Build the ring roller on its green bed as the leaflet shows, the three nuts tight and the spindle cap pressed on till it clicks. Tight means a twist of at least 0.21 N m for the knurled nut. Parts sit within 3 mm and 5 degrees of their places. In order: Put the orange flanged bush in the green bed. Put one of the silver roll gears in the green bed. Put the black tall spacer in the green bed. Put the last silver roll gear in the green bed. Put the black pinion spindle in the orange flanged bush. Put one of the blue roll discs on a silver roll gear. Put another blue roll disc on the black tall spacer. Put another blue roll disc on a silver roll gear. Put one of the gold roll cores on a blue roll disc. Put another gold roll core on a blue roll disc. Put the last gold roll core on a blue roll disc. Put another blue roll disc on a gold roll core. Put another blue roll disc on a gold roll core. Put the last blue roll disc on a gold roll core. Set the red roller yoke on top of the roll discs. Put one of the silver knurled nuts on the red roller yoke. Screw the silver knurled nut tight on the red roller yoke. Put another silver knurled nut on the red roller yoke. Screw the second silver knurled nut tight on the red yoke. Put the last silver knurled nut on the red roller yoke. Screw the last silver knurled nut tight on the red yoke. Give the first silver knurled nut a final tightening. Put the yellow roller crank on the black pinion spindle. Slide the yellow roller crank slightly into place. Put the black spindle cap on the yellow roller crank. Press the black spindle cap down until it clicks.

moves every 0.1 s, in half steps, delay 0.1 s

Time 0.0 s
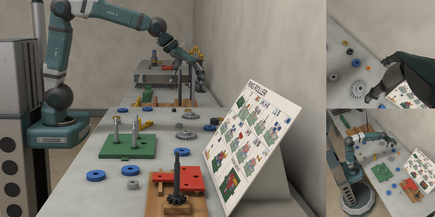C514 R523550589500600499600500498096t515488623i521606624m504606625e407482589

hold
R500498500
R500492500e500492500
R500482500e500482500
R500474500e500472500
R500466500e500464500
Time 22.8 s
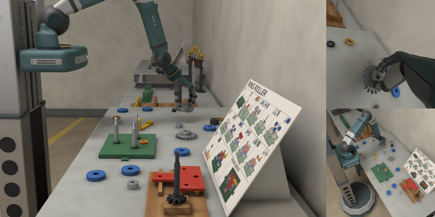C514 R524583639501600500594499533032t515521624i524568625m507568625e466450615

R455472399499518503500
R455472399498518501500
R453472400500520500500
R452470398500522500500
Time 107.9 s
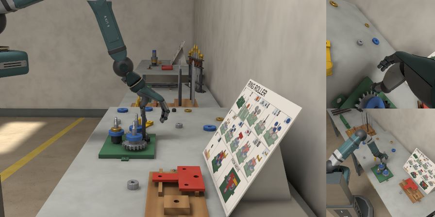C514 R491585577500600500599500514050t515514624i524579625m507580626e427453563

B538500489
B549499486
B558499484
B563499483
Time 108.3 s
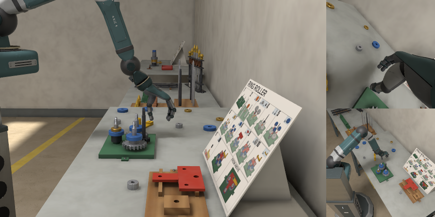C514 R499585585500600501599500512050t515514624i524579625m507580626e435453573

B567499483
B567499481
B565499482
B559499484
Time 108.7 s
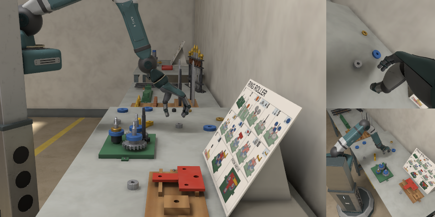C514 R515585600500600500600500507050t515514624i524579625m507580626e450453591

B551499486
B540499489
B528500493
B515500497
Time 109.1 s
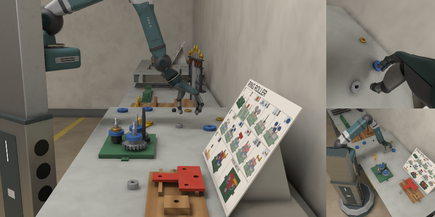C514 R530585612500600500600500502050t515514624i524579625m507580626e465453607

hold
hold
hold
hold
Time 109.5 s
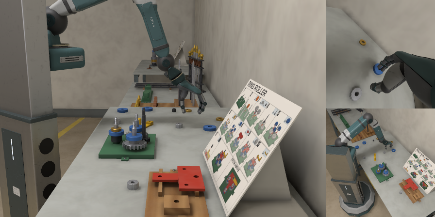C514 R531585613500600500600500502050t515514624i524579625m507580626e466453608

R505500504
R516502516500496500500
R534506534500494500500
R553510550500490500500
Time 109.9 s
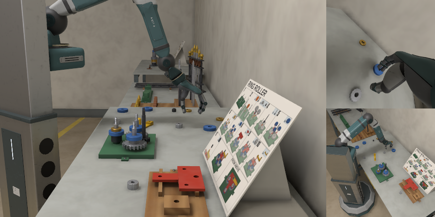C514 R532585614500600500600500503050t515514624i524579625m507580626e466453609

R564512562500488500500
R573512569500488500500
R576512574500488500500
R580512576499488498500
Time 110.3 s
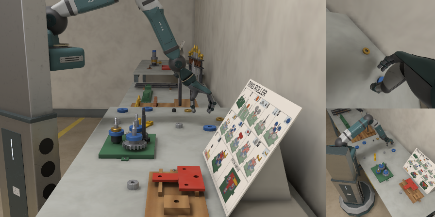C514 R545588626499600500599501510050t515514624i524579625m507580626e469461614

R577512576501488497500
R571512570501490497500
R561510561502492499500
R550508550502494499500
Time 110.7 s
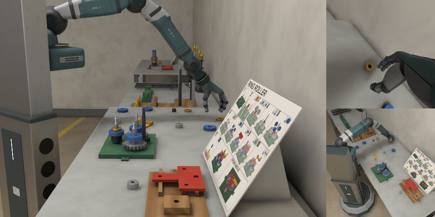C514 R560590641500600500598500518050t515514624i524579625m507580626e472474621

R538506538
R521504520
R507502508499498498500
hold
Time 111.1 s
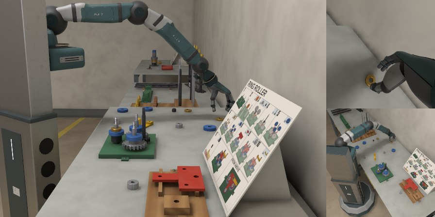C514 R569592649500600500598500521050t515514624i524579625m507580626e473485624

R500500500500500500500
R500500500
hold
R499502498
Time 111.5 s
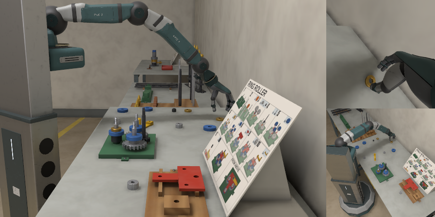C514 R569592649500600500598500521050t515514624i524579625m507580626e473485624

R498516497
R498532497
R498540497
R501540497
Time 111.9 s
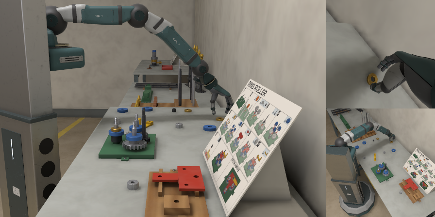C514 R568597648500600500598500521050t515514624i524579625m507580626e474489624

R499532498
R500524500
hold
R500504500
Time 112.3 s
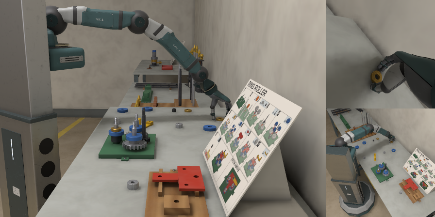C514 R569602648500600500598500521050t515514624i524579625m507579625e474494624

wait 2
Rt500507500i500495500m500495500
hold
Ri500495500m500495500
Rt500505500i500495500m500495500
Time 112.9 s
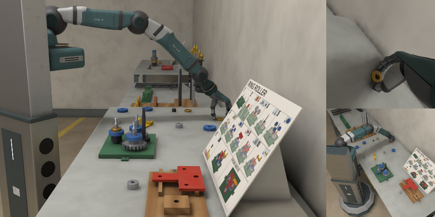C514 R569602648500600500598500521043t515518624i524576626m507577625e474494624

Ri500495500m500495500
Rt500504500i500495500m500495500
Rt500505500i500494500m500495500
Rt500502500i500494500m500499500
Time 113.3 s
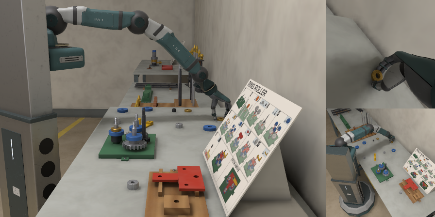C514 R568602648500600500598500521034t515521625i524571626m507571625e474494624

Ri500499499m500499499
Rt501507499i500498499m500497499
Rt501511498i499496499m500495499
Rt501512497i499495499
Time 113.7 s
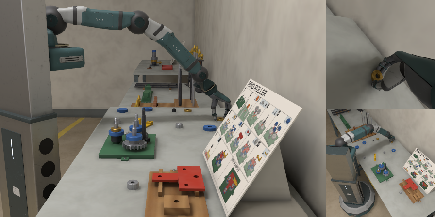C514 R568602648500600500598500521032t515522625i524570625m507570625e474494624

R496490498t501512497i499494499m500494498
R494468494
R482448481502502499500
R460442463500506500500
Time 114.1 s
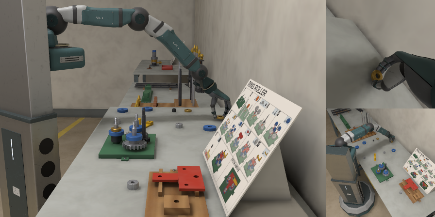C514 R568598647500600500598500521031t515523624i524569625m507569625e474490624

R438450446500508500500
R427462434500508500500
R421474428500510500500
R420476426499510503500
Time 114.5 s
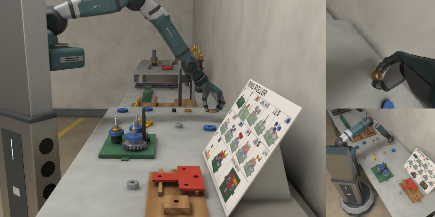C514 R553588634501600500599499515031t515523624i524569625m507569625e471466618

R419476425499512503500
R419476425499512503500
R419478422498512501500
R420478424498514501500
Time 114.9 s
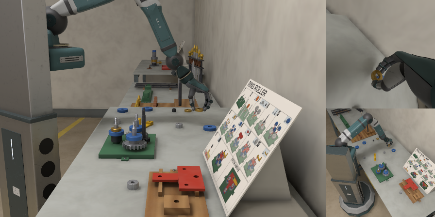C514 R538584621500600500600500507031t515523624i524569625m507569625e467456613

R419478425501516502500
R419476425501516502500
R420476424498516501500
R419476422498516501500
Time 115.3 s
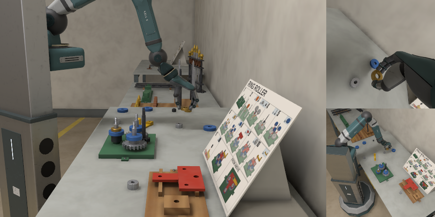C514 R522579606501600500600499497031t515523624i524569625m507569625e462446605

R420476424498518501500
R420476424501520502500
R419478422501522502500
R419478422499522503500
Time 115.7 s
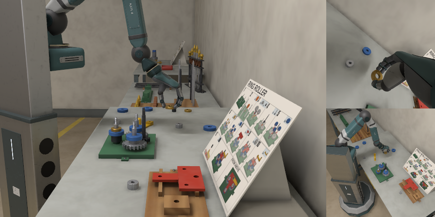C514 R505574591500600500599500483031t515523624i524569625m507569625e455437597

R419478422498524501500
R419476422500524500500
R422482425500526500500
R427490431498524501500
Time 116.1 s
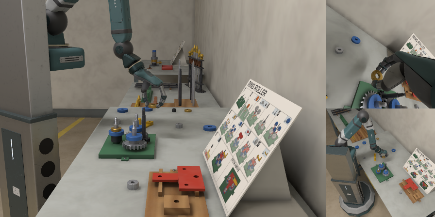C514 R489570576501600500594500467031t515523624i524569625m507569625e447431588

R440502440498520501500
R455512455498516501500
R470514469501512502500
hold
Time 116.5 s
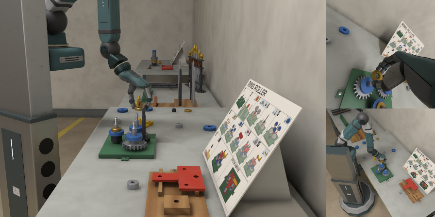C514 R477571566500600500589500454031t515523624i524569625m507569625e442430579

R496502493
hold
hold
R497510499499502498500
R493522500500504496500
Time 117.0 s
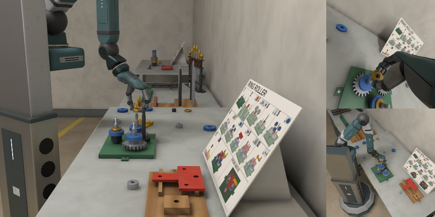C514 R477571565500600500588500453031t515523624i524569625m507569625e442431579

R493530500
R496532500499500498500
R498528501
R500522500
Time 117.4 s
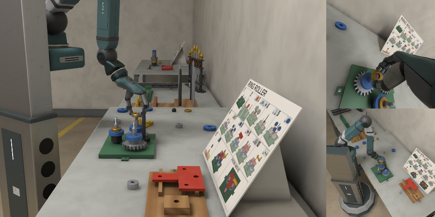C514 R476577565502600500587498452031t515523624i524569625m507569625e447436576

R500516500
R500516500
R500518500
R500524500
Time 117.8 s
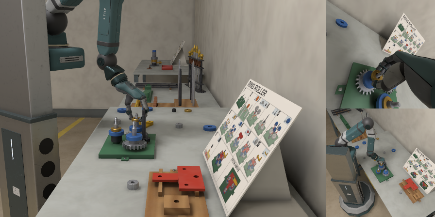C514 R476581565502600500588498452031t515523624i524569625m507569625e450440574

R500522500
R500520500
R500512500
hold
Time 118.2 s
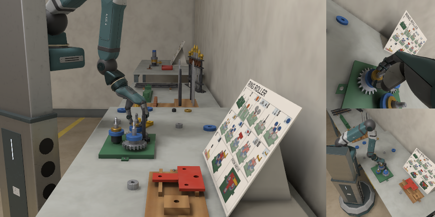C514 R476585565502600500588498452031t515523624i524569625m507569625e453445573

hold
hold
Rt501508499i500495499m499496499
Rt500503500i500498500m500499500
Rt500499500i500501500m500501500
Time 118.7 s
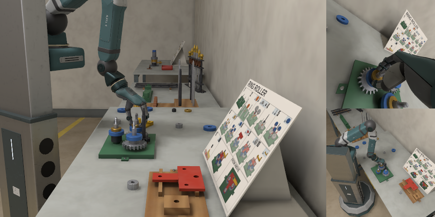C514 R476586565502600500588498452031t515523624i524569625m507569625e453446572

Rt500497500i500503500m501503500
Rt500495500i500505500m500505500
Rt500491500i499510500m500510500
Rt500494500i499508500m500507500
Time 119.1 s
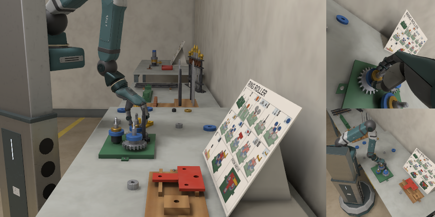C514 R476586565502600500588498452037t515520624i524572626m507572625e453446572

Ri500505500
Rm500501500
hold
R500494500
R500474500
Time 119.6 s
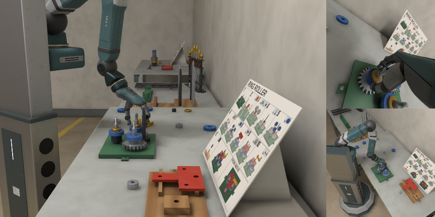C514 R476586565502600500588498452050t515514624i524580626m507579626e453446572

R501450502
R503426505
R510416513500496500500
R523436542500486500500
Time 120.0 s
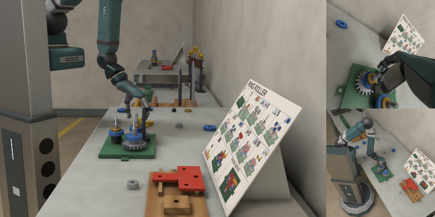C514 R476577565502600500588498452050t515514624i524580626m507579626e447437576

R536468574500474500500
R542498596501468502500
R544514602501468502500
R543520605500468500500
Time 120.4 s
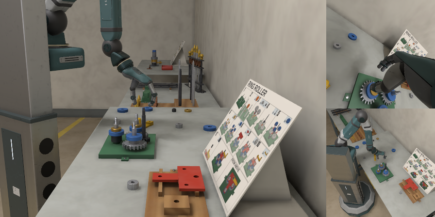C514 R482568577502600500594498466050t515514624i524580626m507579626e443429587

R546520605500468500500
R548522606500468500500
R548522606500470500500
R547522607502472499500
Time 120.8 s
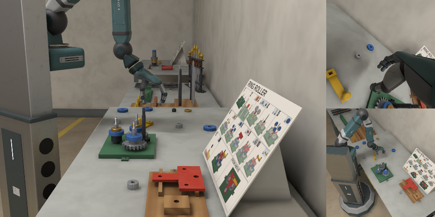C514 R491572598501600500599499488050t515514624i524580626m507579626e450433599

R547522607502474499500
R546522605500474500500
R546522605500474500500
R546520605500476500500
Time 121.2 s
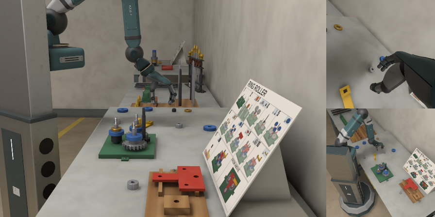C514 R502577621501600500600499510050t515514624i524580626m507579626e456439614

R546522605500478500500
R546522605500480500500
R545520604500480500500
R545520604500482500500
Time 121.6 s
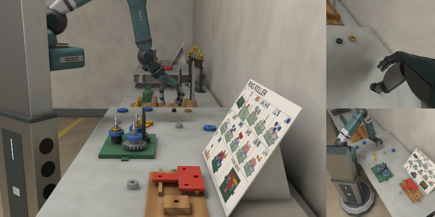C514 R510581639500600500597500523050t515514624i524580626m507579626e459444623

R545520604502482499500
R545520604502484499500
R544520602500484500500
R544520602500484500500
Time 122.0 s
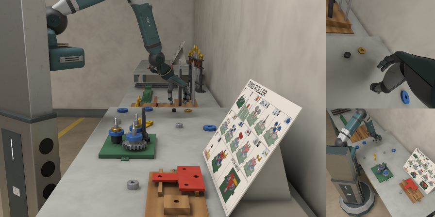C514 R520585660500600500593500536050t515514624i524580626m507579626e461452633

R543520600502486499500
R539520593502488499500
R535518584500490500500
R530512566500492500500
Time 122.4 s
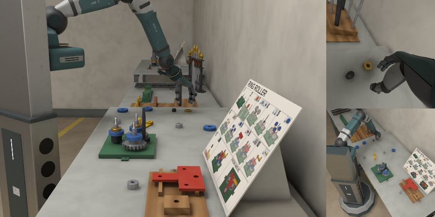C514 R529590680500600500589500545050t515514624i524580626m507579626e462463642

R522508550502494499500
R512504528
hold
hold
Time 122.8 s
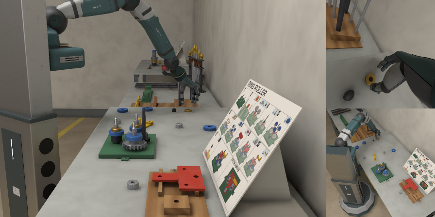C514 R533592690500600500587501549050t515514624i524580626m507579626e462470646

hold
R500516500
R502534499
R501544497500500500500
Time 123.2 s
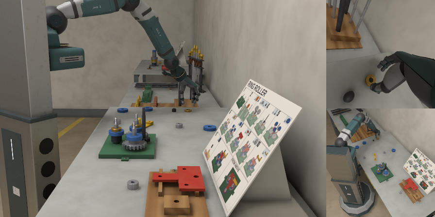C514 R533594690500600500587500549050t515514624i524580626m507579626e463473647

R501540497
R499532498
R500522500
R500512500
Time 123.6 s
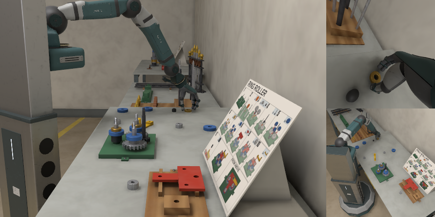C514 R534601690500600500587500549050t515514624i524580626m507579626e464478647

R500504500
hold
Rm499501500
Rt501505500i500495500m499495500
Rm500495500
Rt500505500i500495500
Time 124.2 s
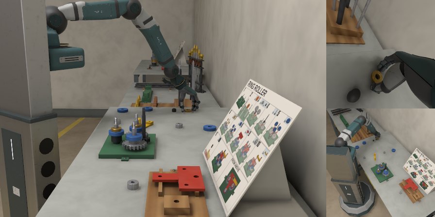C514 R534602690500600500587500549049t515514624i524579626m506579625e464479647

Rt500505500i500494500m500495500
Ri500494500m500495500
Rt500504500i500493500m500495500
Rt500505500i500493500m500495500
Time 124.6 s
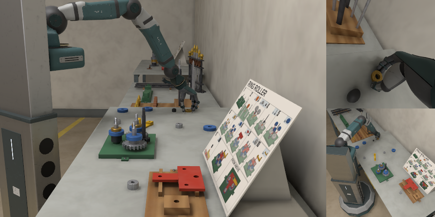C514 R534602690500600500587500549038t515519625i524573626m506571625e464479647

Rt500505500i499493500m500495500
Rt500500499i499492500m500500499
Rt500502499i499497499m500499499
Rt500507499i499496499m500497499
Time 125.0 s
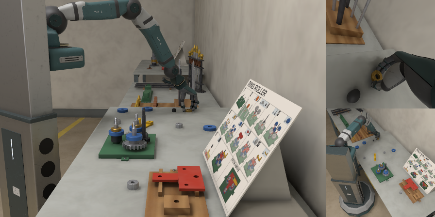C514 R534602690500600500587500549033t515520625i524568626m506568626e464479647

Rt501512498i499495498m500495499
R498500497t501514498i499493498m500494499
R497478490t501512498
R493454481498502501500
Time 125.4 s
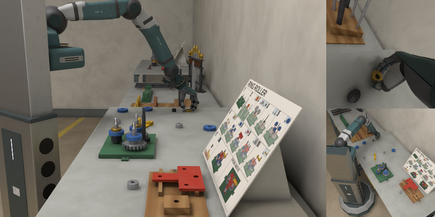C514 R533602690500600500587500549031t515521624i524567626m506568625e464479647

R484440456500506500500
R473444430500510500500
R466456406500512500500
R463466397498514501500
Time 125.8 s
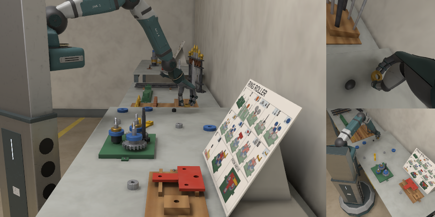C514 R530592682500600500589500545031t515521624i524567626m506568626e463466643

R460472392498516501500
R461472391498516501500
R460472389498518501500
R460472389500520500500
